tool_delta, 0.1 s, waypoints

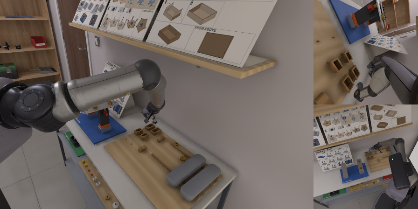R -6 544 826, 25 94 23, -67 -1 75, 31, tips 12 9 91, 13 69 92, 5 36 62, -8 34 55. Base. Camera 655, 3 47 88, 100 -5 0

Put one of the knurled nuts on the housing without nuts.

R476424551501502500501t499500500i501500500m500500499r500500500 B500500500
